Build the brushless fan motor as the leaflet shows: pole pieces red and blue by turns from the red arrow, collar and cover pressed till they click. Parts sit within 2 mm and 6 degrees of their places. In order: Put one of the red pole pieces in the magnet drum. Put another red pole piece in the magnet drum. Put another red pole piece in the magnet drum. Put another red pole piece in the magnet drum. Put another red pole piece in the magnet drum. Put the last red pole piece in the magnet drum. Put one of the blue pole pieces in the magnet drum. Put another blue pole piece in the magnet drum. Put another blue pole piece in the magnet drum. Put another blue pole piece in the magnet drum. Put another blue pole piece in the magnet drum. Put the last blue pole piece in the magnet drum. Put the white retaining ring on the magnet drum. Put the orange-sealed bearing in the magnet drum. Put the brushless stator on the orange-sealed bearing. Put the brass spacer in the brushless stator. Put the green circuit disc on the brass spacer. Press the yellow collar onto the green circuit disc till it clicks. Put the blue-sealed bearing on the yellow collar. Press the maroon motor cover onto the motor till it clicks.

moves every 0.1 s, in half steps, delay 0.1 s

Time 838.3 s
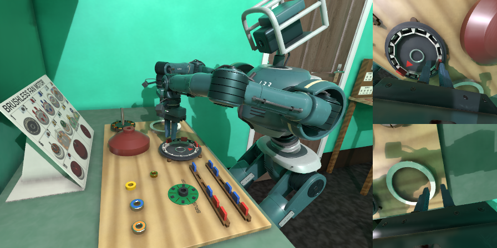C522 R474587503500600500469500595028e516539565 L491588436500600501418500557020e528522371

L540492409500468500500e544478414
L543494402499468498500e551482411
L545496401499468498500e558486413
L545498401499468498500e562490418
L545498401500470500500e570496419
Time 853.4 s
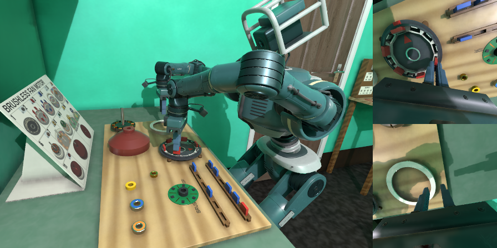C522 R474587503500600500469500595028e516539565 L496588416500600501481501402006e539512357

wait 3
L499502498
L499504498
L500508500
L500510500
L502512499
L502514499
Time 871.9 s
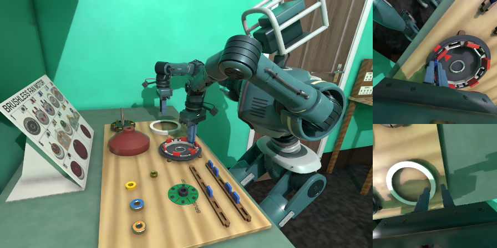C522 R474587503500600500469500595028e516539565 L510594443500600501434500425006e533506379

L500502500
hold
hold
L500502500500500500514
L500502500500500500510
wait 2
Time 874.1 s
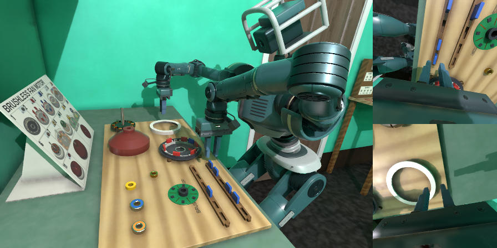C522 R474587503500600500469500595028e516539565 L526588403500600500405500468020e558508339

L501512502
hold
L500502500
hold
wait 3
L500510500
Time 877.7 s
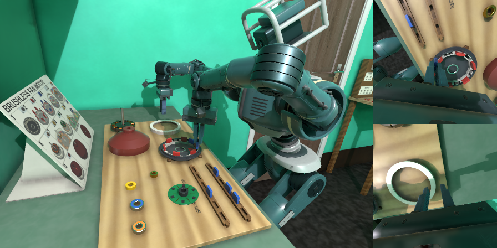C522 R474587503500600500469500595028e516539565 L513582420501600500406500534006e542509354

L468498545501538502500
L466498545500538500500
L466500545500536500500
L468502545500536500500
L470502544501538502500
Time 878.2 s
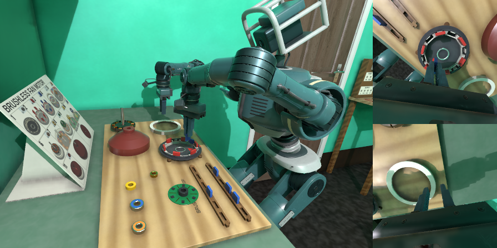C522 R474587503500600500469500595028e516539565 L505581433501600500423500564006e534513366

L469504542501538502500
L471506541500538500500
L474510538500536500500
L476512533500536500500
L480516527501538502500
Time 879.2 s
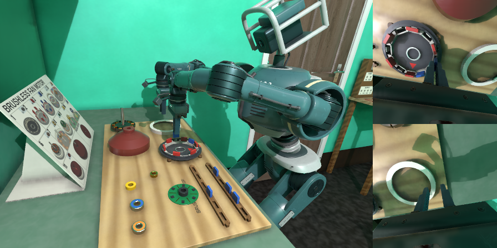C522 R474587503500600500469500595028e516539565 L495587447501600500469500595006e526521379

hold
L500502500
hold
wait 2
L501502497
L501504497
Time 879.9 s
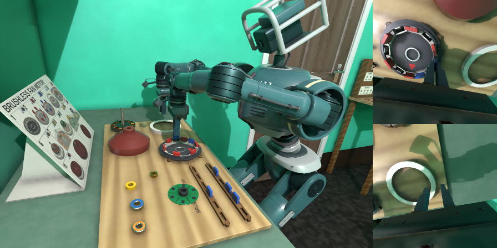C522 R474587503500600500469500595028e516539565 L495589447501600501468500595006e526522379

L499508498
L500510500
L500512500
L500512500
L500514500
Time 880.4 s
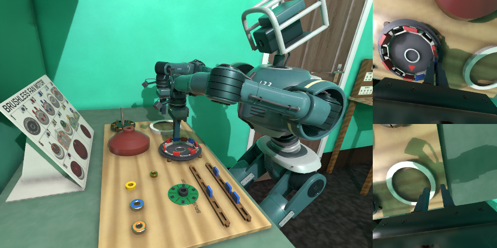C522 R474587503500600500469500595028e516539565 L495591447501600501468500595006e526523379

L500514500
L500512500
hold
hold
L500502500500500500515
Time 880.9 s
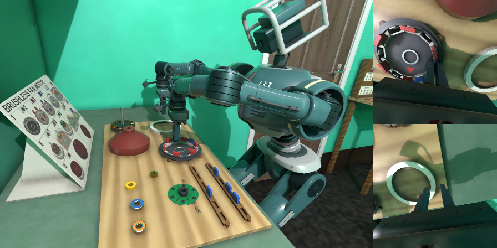C522 R474587503500600500469500595028e516539565 L495593447501600501468500595006e525524379

L500502500500500500510
hold
hold
L500496500500500500504
L499480498500496500500e504482500
L501462497500490500500
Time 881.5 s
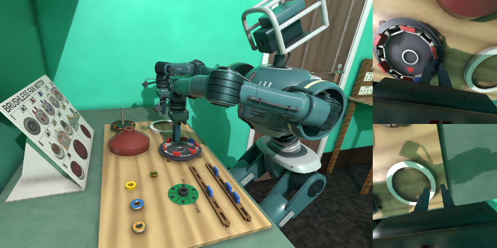C522 R474587503500600500469500595028e516539565 L495593447501600501468500595020e526523379

L507456491500478500500
L512460482500468500500
L519468471500464500500
L524476463500462500500
L528484457500462500500
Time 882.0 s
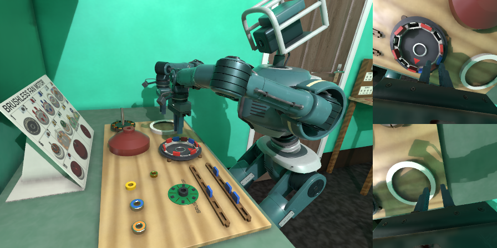C522 R474587503500600500469500595028e516539565 L498583442500600501445500584020e530516373

L531490452500464500500
L532492449500464500500
L534496448500462500500e533478453
L534500448500462500500
L535502446499464498500
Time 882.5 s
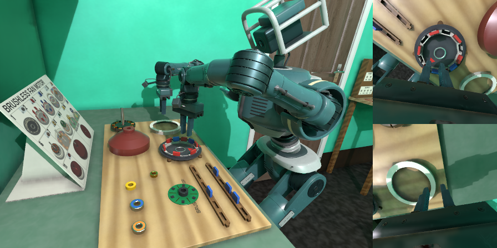C522 R474587503500600500469500595028e516539565 L505581430500600501422499562020e536512362

L535504446499464498500
L535506446500464500500
L537506445500462500500
L537508445499462498500
L534510448499464498500e542494460
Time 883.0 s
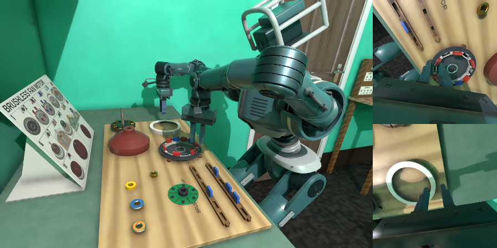C522 R474587503500600500469500595028e516539565 L515582415500600501405499532020e546510349

L534510448500464500500e547494460
L534510450500464500500
L532510451500462500500
L529510454500462500500
L526510458500462500500
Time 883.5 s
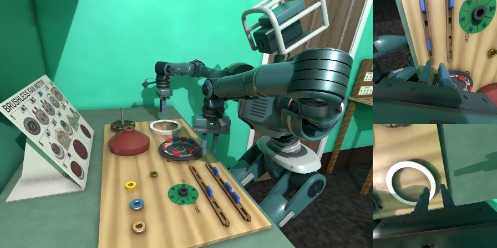C522 R474587503500600500469500595028e516539565 L525585400499600501400499494020e561510335

L523510465499464498500
L516508475499466498500
L508510486500480500500
L504514494e503498501
L502512499e496496506
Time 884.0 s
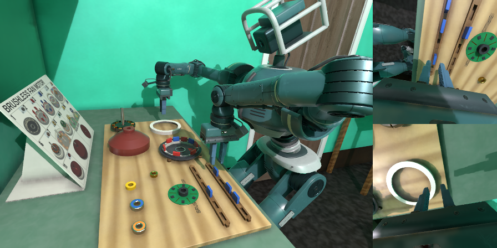C522 R474587503500600500469500595028e516539565 L529588393500600501405500468020e567512331

L499508503e494500502
hold
hold
hold
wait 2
L501508497499498498500
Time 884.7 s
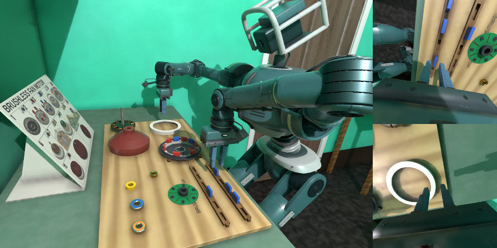C522 R474587503500600500469500595028e516539565 L529589393500600501405500468020e566512332

L501518497
L500520500
L500518500
L500514500
L500510500
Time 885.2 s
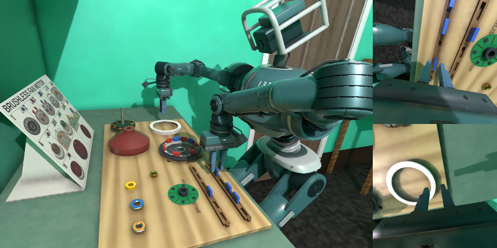C522 R474587503500600500469500595028e516539565 L529594393500600500405501468020e565514332

hold
L500502500
L500502500500500500480
hold
hold
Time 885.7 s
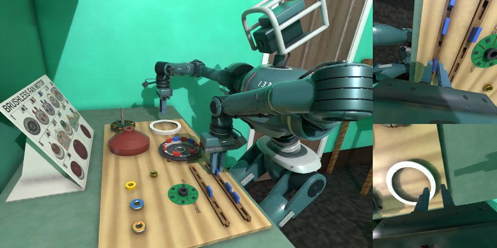C522 R474587503500600500469500595028e516539565 L529595393500600500405500468009e564514332

hold
hold
hold
L500488500
L497476503501504502500
L484470515501510502500
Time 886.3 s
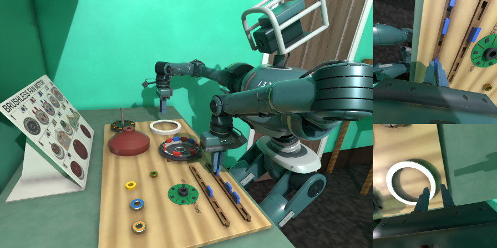C522 R474587503500600500469500595028e516539565 L529592393500600501405500469006e565513332

L468472528500514500500
L447472546497518499500
L433472560500522500500e435480560
L427476567500522500500
L424478568501522502500
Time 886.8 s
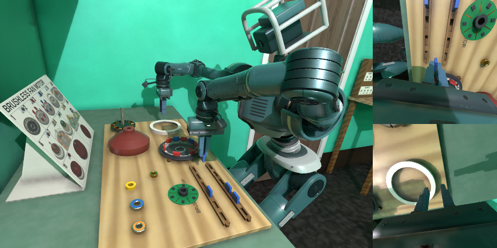C522 R474587503500600500469500595028e516539565 L517585404500600500401500484006e555509340

L422482571501520502500
L424486570500520500500
L424492570500522500500
L424496568501522502500
L427504565501522502500
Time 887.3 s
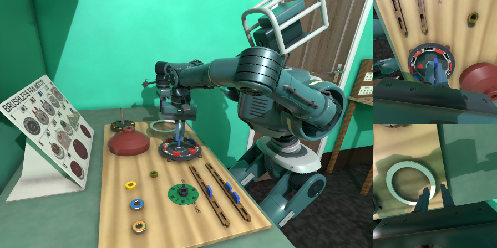C522 R474587503500600500469500595028e516539565 L494581425501600500400501505006e535512364

L434512558501520502500e461522571
L456520541501518502500
L475526523501514502500
L490524506
L496520501
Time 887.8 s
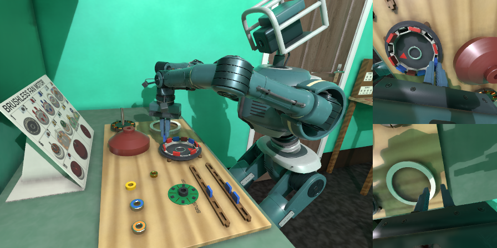C522 R474587503500600500469500595028e516539565 L484586435501600501402500519006e528518375

L500512500
L500508500
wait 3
L502500499
hold
hold
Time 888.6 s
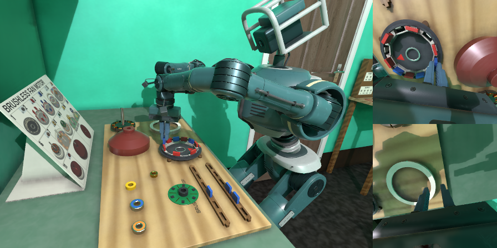C522 R474587503500600500469500595028e516539565 L484588435500600501402500519006e528519375

hold
L500502500500502500500
L500504500
L500508500
L500512500
L500514500
L502514499
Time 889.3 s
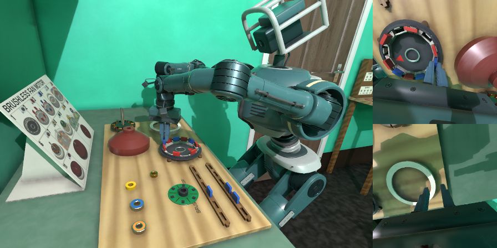C522 R474587503500600500469500595028e516539565 L484590435500600501402500520006e528520375

L502514499
L500514500
L500510500
L500506500
hold
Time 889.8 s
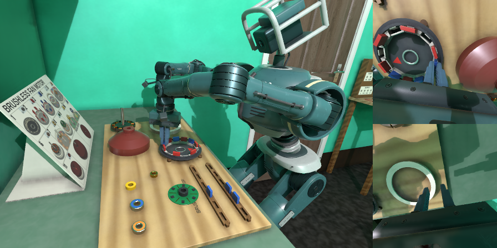C522 R474587503500600500469500595028e516539565 L484593435500600501402500520006e527521375

hold
L500502500499500498514
L502502499499500498510
hold
L500500500
L498490501
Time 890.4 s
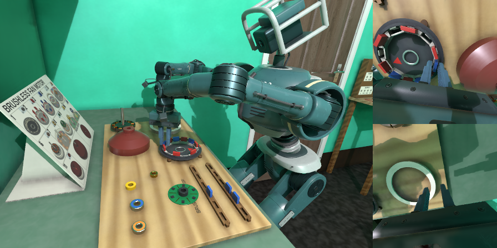C522 R474587503500600500469500595028e516539565 L484594435501600501402501520016e527522375

L500476500
L505470492500496500504
L514478475500490500500
L525486454500486500500
L538490432500484500500
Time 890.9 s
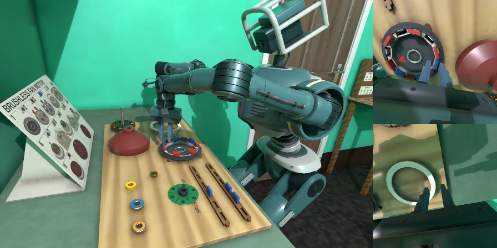C522 R474587503500600500469500595028e516539565 L486589431501600501401501516020e530518370

L547490415500482500500e547474422
L550494412500480500500e553476421
L551496411500482500500
L551498411500482500500
L551498410499482498500
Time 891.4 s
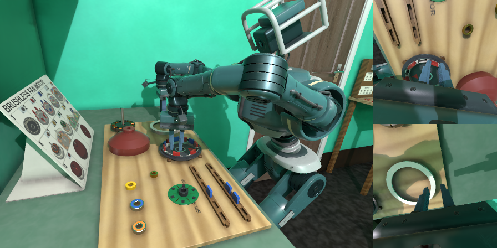C522 R474587503500600500469500595028e516539565 L497587411500600501400500500020e541513352

L551498410499482498500
L553500409499484498500e579500433
L553500409500482500500
L551500411500482500500
L550502414497482499500
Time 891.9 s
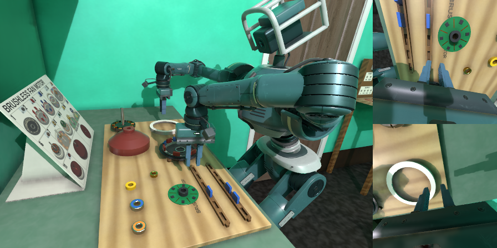C522 R474587503500600500469500595028e516539565 L511586387499600501401500484020e562514333

L544502425497482499500
L533500440499482498500
L520504462499486498500e537508486
L509510484e512498498
L501512497
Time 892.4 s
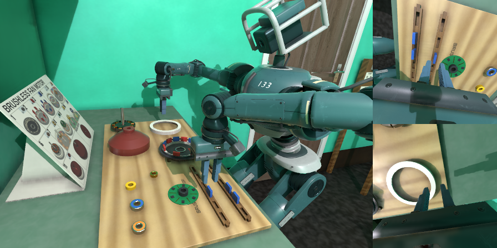C522 R474587503500600500469500595028e516539565 L521588369500600501405500468020e580519324

L500510500
L500508500
hold
hold
hold
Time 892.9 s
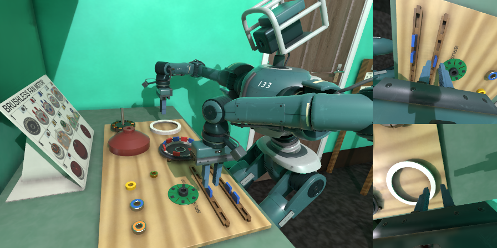C522 R474587503500600500469500595028e516539565 L521589369500600500405500468020e580519324

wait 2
L500508500
L500516500
L500520500
L500518500
L500514500
L500510500
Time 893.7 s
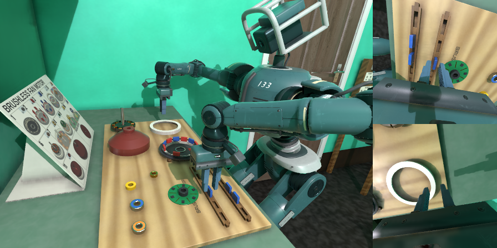C522 R474587503500600500469500595028e516539565 L521593368500600500405500468020e579521323

L500506500
hold
hold
L500500500501500502480
hold
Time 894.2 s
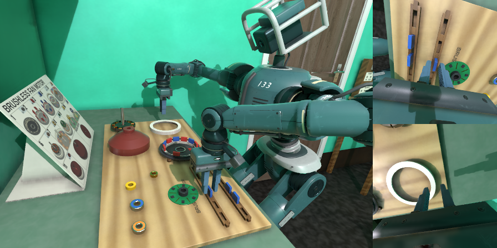C522 R474587503500600500469500595028e516539565 L521594369500600500405500468017e579521323

L500500500500500500500
hold
hold
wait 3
L500488500
L497476503500498500500
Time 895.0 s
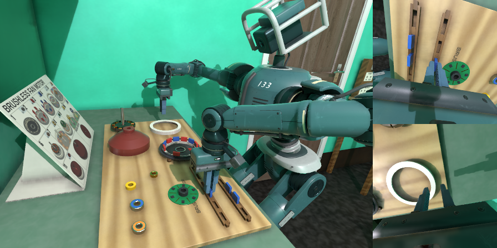C522 R474587503500600500469500595028e516539565 L521594369500600500405500468006e579521323

L488472518500490500500
L477472535500484500500
L463470555500480500500
L454470574500480500500e426460548
L446476583500478500500
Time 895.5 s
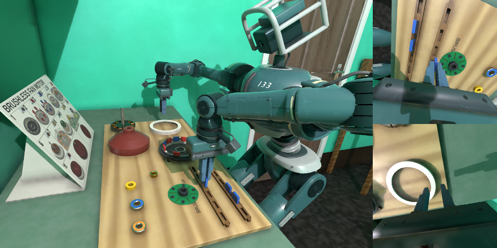C522 R474587503500600500469500595028e516539565 L515587378500600500410500457006e568514330

L443478586500478500500
L443482586503480501500
L445486586503480501500
L444490588501478502500e433486575
L443496586500478500500e437488580
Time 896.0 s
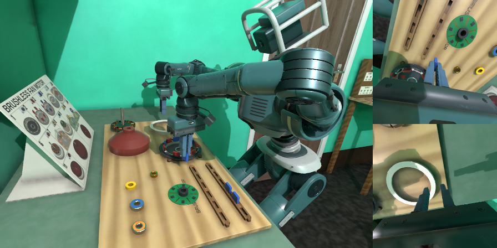C522 R474587503500600500469500595028e516539565 L501582401501600501420501440006e547509348

L449504580500480500500
L456512569501480502500
L469520546501482502500
L482526526501486502500
L493524509
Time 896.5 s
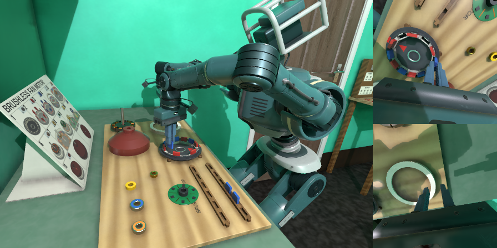C522 R474587503500600500469500595028e516539565 L489584419501600501432501426006e536511363

L499518503500498500500
L500512500
L500508500
L499504498
hold
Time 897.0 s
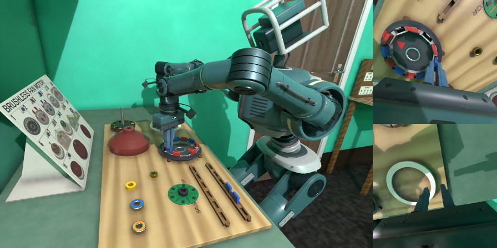C522 R474587503500600500469500595028e516539565 L489588420500600501434501425006e535512364

hold
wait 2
L500502500
L499504503
L501508502
L500510500
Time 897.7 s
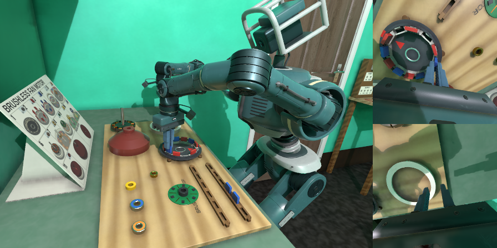C522 R474587503500600500469500595028e516539565 L489589420500600501434501425006e535512364

L500512500
L500512500
L500514500
L500514500
L500510500
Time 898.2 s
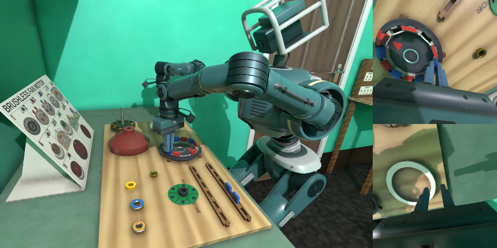C522 R474587503500600500469500595028e516539565 L489593420501600501434501425006e534514364

L500504500
hold
hold
L500500500500500500515
L500500500500500500510
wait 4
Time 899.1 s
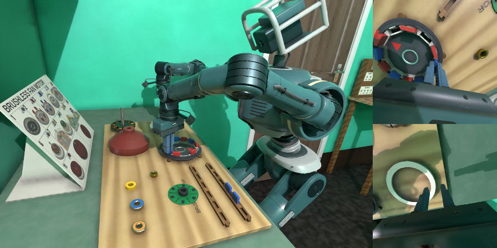C522 R474587503500600500469500595028e516539565 L489593420500600501434501425014e534514364

hold
hold
L500492500
L500478500500502500500
L508470493500506500504
L522476479500510500500
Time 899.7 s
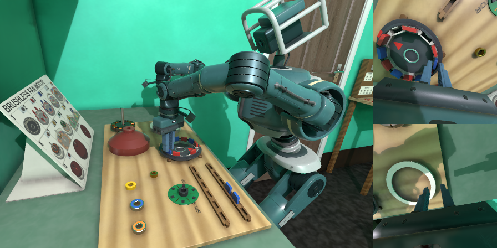C522 R474587503500600500469500595028e516539565 L489590419500600501433501426016e535513363

L539484461500516500500
L556490444500520500500
L568492433500520500500e559484430
L573494429500520500500e569486428
L577496427500520500500e574496426
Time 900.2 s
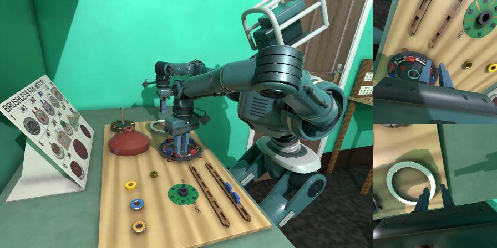C522 R474587503500600500469500595028e516539565 L504587404499600501421500439020e548509347

L576498425499520498500e579504427
L576500425499520498500e585510431
L576502425499522498500e591518435
L574502426499522498500e596526439
L573500429499520498500e601530446
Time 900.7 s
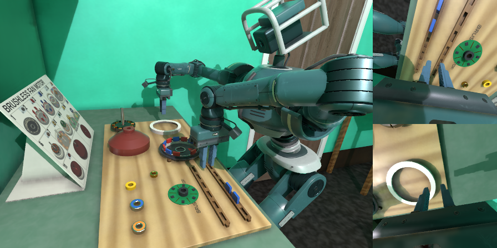C522 R474587503500600500469500595028e516539565 L522586386499600501411500453020e567511332

L565502436499520498500
L550502451497520499500
L531504469497514499500
L514510486
L503512497499502498500
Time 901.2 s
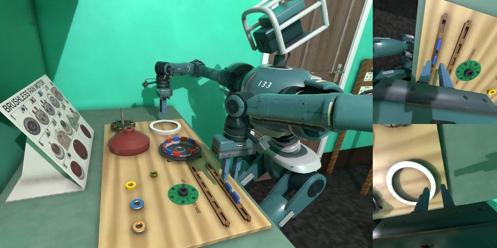C522 R474587503500600500469500595028e516539565 L536588373499600500405499468020e589520321

L500512500
L498508501500500500500
hold
L500500500
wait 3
L501508497
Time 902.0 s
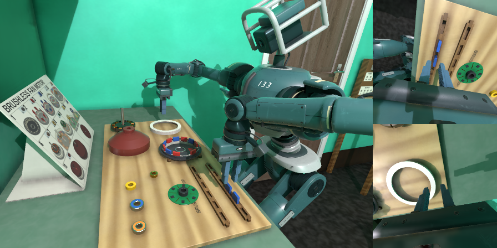C522 R474587503500600500469500595028e516539565 L535589373500600500405500468020e588520321

L501516497
L502520499e497518497
L500518500e496520495
L500514500
L500510500
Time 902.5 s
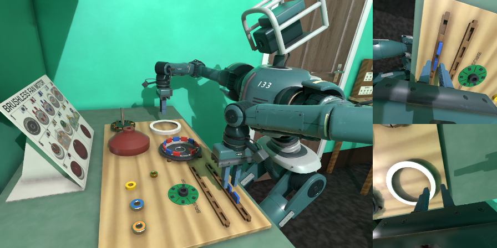C522 R474586503500600500469500595028e516539565 L536593373500600500405500468020e588524320

hold
L500502500
L500500500500500500480
hold
hold
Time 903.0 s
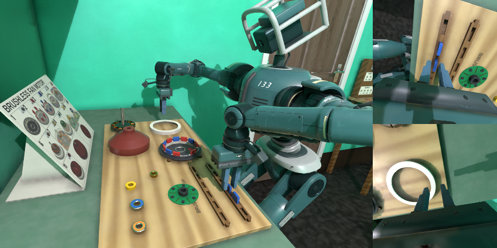C522 R474587503500600500469500595028e516539565 L536594373500600500405500468015e588524320

hold
hold
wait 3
L498488501500504500500
L497476503500508500500
L493472509500520500500
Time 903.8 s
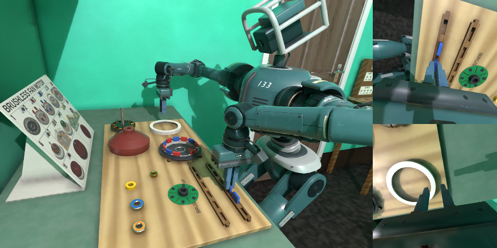C522 R474587503500600500469500595028e516539565 L536594373500600500405500469006e588524320

L487474516500532500500
L482478524500536500500
L477480530500536500500
L475484535500538500500
L472486539500538500500e451476523
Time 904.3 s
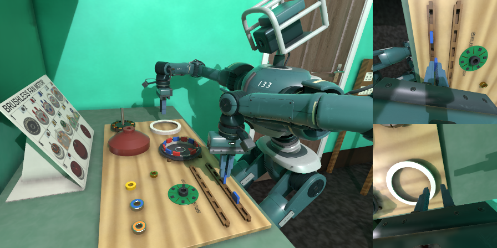C522 R474587503500600500469500595028e516539565 L531586379500600500400500499006e579519324

L471488541500538500500e450476526
L469490542500536500500e450482526
L469492542502536499500e450488526
L467492543502536499500
L468494545501538502500
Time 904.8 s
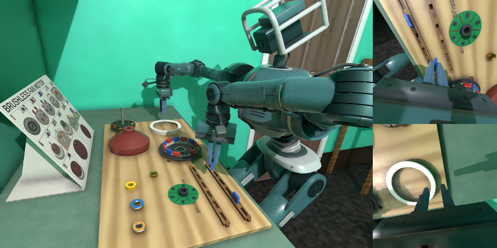C522 R474587503500600500469500595028e516539565 L524584389500600500405500530006e568515330

L468496545501538502500
L467496543500538500500
L467496543500538500500
L470498544500536500500
L471500541500536500500
